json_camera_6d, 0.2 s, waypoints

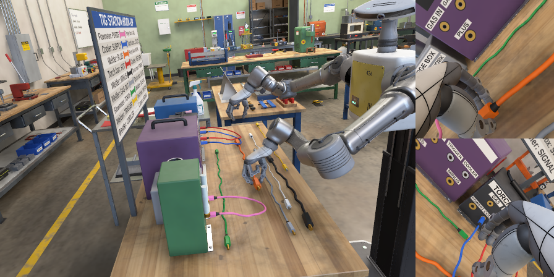R 158 -111 1511, 7 84 54, -99 13 -8, 37, tips 14 24 134, 26 77 136, 7 78 136, -11 43 71. L 199 172 1211, 10 98 16, 100 -9 -2, 21, tips 15 -31 134, 26 -69 135, 7 -69 135, -11 -44 63. Base. Camera 650, -9 -93 -36
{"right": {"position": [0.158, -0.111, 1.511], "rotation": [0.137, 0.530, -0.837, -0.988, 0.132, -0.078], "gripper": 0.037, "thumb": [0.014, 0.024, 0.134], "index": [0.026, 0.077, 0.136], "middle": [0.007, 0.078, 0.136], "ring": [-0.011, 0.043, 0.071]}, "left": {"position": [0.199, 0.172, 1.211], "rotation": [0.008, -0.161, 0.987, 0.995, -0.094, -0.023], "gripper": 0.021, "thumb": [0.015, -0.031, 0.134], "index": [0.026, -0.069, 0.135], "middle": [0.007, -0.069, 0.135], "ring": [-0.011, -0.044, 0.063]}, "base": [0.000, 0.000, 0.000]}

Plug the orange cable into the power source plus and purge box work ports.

{"right": {"position": [0.158, -0.111, 1.511], "rotation": [0.137, 0.530, -0.837, -0.988, 0.132, -0.078], "gripper": 0.038, "thumb": [0.014, 0.024, 0.134], "index": [0.026, 0.078, 0.136], "middle": [0.007, 0.078, 0.136], "ring": [-0.011, 0.043, 0.072]}, "left": {"position": [0.199, 0.172, 1.210], "rotation": [0.008, -0.160, 0.987, 0.995, -0.094, -0.023], "gripper": 0.007, "thumb": [0.018, -0.058, 0.124], "index": [0.024, -0.055, 0.131], "middle": [0.006, -0.056, 0.130], "ring": [-0.011, -0.045, 0.061]}, "base": [0.000, 0.000, 0.000]}
